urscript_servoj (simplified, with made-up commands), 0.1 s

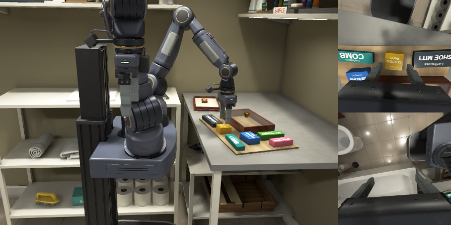R joints 60 -26 -13 94 -11 92 -75, 67 -484 329, 0 0 -100, 0 100 0, 110. L joints -23 27 -10 114 -21 46 41, 399 137 76, 0 0 -100, -20 98 0, 65. Torso joints 499. Base. Camera 177 -1148 531, -3 95 -32, 100 3 1
right: servoj([1.0545, -0.4609, -0.2190, 1.6429, -0.2000, 1.6119, -1.3098])
right: rq_move(0)
left: servoj([-0.4101, 0.4709, -0.1819, 1.9879, -0.3617, 0.8067, 0.7130])
left: rq_move(105)
set_torso([0.499])
set_base([0.000, 0.000, 0.0000])

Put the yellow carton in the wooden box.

left: servoj([-0.4082, 0.4828, -0.1810, 1.9899, -0.3608, 0.7948, 0.7143])
set_base([0.000, 0.000, -0.0002])
